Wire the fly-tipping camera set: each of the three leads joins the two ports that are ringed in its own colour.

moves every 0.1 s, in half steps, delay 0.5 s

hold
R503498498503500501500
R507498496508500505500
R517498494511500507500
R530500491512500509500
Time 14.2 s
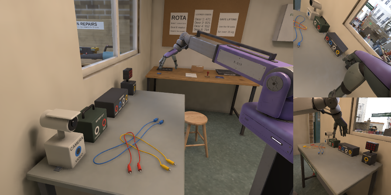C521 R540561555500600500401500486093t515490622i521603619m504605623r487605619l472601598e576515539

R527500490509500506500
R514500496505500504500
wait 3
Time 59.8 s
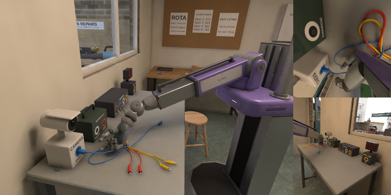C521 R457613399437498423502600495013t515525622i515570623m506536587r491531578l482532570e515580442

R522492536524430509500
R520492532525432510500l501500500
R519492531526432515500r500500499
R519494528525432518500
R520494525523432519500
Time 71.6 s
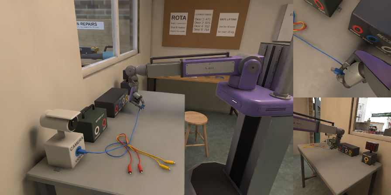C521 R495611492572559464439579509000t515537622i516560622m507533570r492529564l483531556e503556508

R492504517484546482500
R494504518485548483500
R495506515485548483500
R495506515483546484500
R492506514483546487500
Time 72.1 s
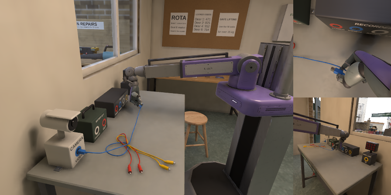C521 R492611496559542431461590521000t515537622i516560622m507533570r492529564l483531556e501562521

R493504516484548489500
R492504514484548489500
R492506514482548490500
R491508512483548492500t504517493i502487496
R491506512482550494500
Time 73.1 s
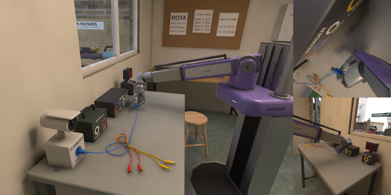C521 R484613502490507401500600507000t515537622i516560622m507533570r492529564l483531556e516575540

R472510508497508499500i503482495
R480506505t501514494i502484495
hold
R503500501
hold
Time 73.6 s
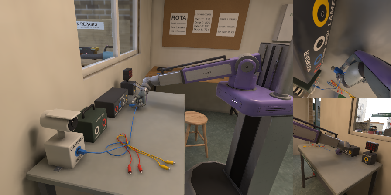C521 R479615505453495412502600493000t517538621i516561622m507533570r492529564l483531556e527581539

hold
R494500501504502502500
R486500504506502506500
R482498504510500508500
R482498504511500510500
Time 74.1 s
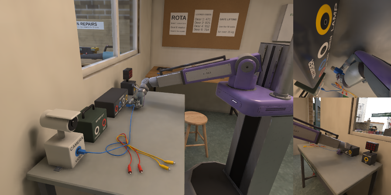C521 R475616506450494413503600492000t517537622i516560622m507533570r492529564l483531556e525583540

R482498504510502508500
R483498503506502506500
R486498504
R490500504
R492500502
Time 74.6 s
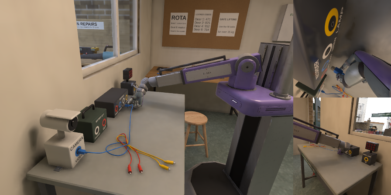C521 R472616507450497413498600497000t517537622i516560622m507533570r492529564l483531556e523582540

R494498501
R494498501
R494498501t500515494
R497500502
Rt501519492i503482494
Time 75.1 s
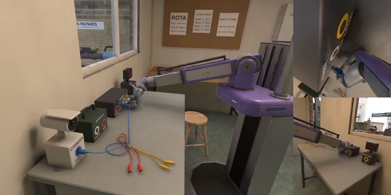C521 R468616508450498414495600501000t517537622i516560622m507533570r492529564l483531556e521582539

Rt503522490i504478492
Rt504525488i505475490
Rt504527486i505471488
R498498501500500500500t506537478i508461480
R494496501500500496500t507538476i509460478
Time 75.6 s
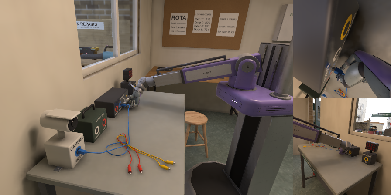C521 R466616508450498414495600501000t515537622i516560622m507533570r492529564l483531556e519582540

R491494501498500492500i509459477
R489494502497502488500
R487492501498502485500
R487492501498502485500
R487494501496500486500
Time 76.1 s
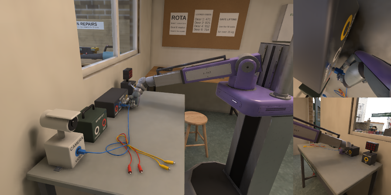C521 R466616508450498414496600500000t515539621i516561622m507533570r492529564l483531556e519582540

R484494500495500489500
R482494502498500492500t510534479i510456476
R479494501500502496500t510535477i509457477
R482494502499502498500
hold
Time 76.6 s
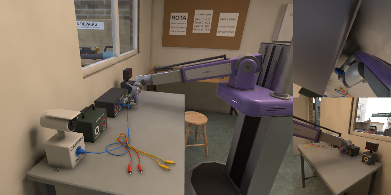C521 R464616508449503414508600498000t513540620i516562622m507533570r492529564l483531556e514579540

R487496501
hold
hold
hold
R498500501504500514500t510526485i507464485r500500499
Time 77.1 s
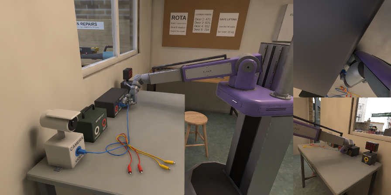C521 R463615508450505414515599497000t508544619i515565623m507533570r492529564l483531556e510578541

R504504500506502525500t503509496i502487497l500500501
R504504500t499500500i500501500r499500500l499500500
R503504501501500509500t499501499r499500500l501500500
Rt499501499i500502500r500500499l501500500
R504500500501500502500i500502500r501500500l501500500
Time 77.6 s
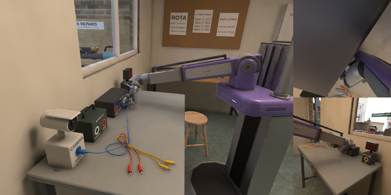C521 R462615508449505414514599497000t508544619i515565623m507533570r492529564l483531556e509578541

R510500496501506502500t500501498i500503500
R516502495501512502500i500502500
R524502493500522504500i500501500
R527502491501530506500i500499500
R527502491503528505500i500498500
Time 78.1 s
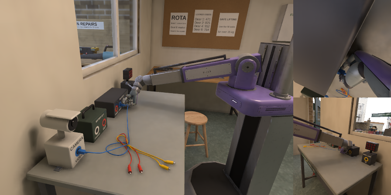C521 R462616508449501414504600499000t508539620i515566623m507533570r492528564l483531556e513580541

R522500494502520503500t501499501i500497500m500500503r499500503l500500502
R515500498t503493502i500498500m500501508r499501506l500499505
Rt504490503m500500509l500501507
Rt505490502m499502510r499502509l500501510
Rt504495501
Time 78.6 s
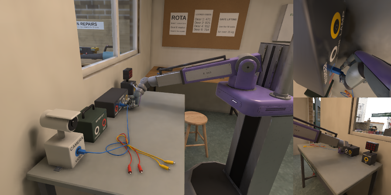C521 R466616507435500424501600500000t508539618i516568623m507533570r493528564l483531556e523580535

Rt501499500m500503505r499502506l500501505
Rt500501500m500501503
R500500500499502503500m500501503l500501502
R498500497501504506500m500501503r500500501l500501502
R498502497l500501502
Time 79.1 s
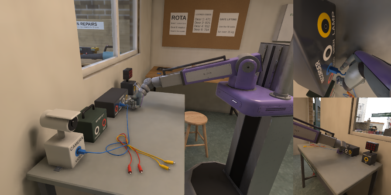C521 R468616507431500428500600500005t515529622i516565623m506533580r492530573l483531565e529580531

hold
Rl500500502
hold
hold
hold
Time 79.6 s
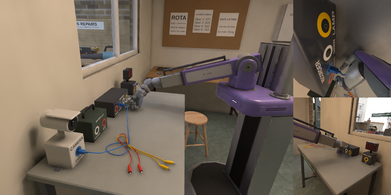C521 R468616506430499429497600501006t515529622i516565623m506536586r491532578l482532569e529581531

hold
R502498499499500503500
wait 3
Rt500503500
Rt500504500i500499500
Rt500504500
Rt500504500i500498500
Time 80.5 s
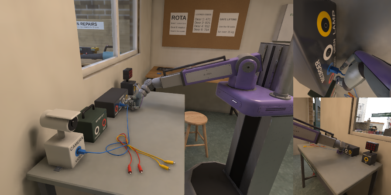C521 R468616506429498429496600501006t515529622i516565623m506536586r491531579l482532570e530581530

Rt500504500i500497499
Ri501495499
Rt499503500i500498500
Rt500503500i500503500
Rt500503500i500503500
Rt500504500i500499500
Rt500504500i500499500
